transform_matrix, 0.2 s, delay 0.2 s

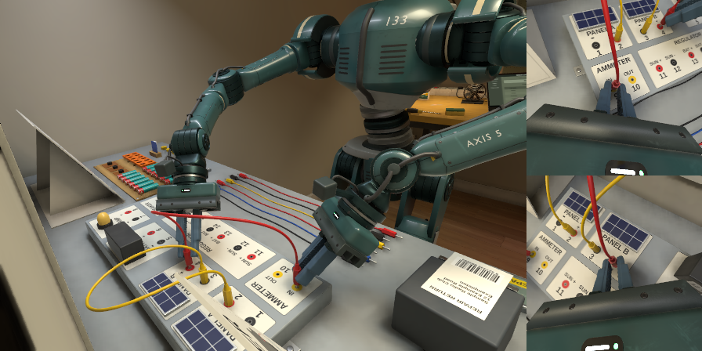R 659 -29 68, 43 46 -77, 73 -68 0, 12. L 560 157 64, 56 -37 -74, -56 -83 -1, 12. Base. Camera 849 413 397, -60 -70 -39, -73 68 -7
right matrix: 0.528 0.731 0.433 0.659 0.565 -0.683 0.463 -0.029 0.634 0.000 -0.773 0.068; gripper: 0.012
left matrix: 0.609 -0.562 0.560 0.560 -0.424 -0.827 -0.368 0.157 0.670 -0.013 -0.742 0.064; gripper: 0.012
base: 0.000 0.000 0.000

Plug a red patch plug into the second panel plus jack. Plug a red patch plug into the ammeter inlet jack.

right matrix: 0.531 0.731 0.427 0.659 0.568 -0.682 0.461 -0.029 0.629 -0.002 -0.778 0.057; gripper: 0.000
left matrix: 0.615 -0.561 0.555 0.561 -0.425 -0.828 -0.366 0.158 0.665 -0.011 -0.747 0.055; gripper: 0.000
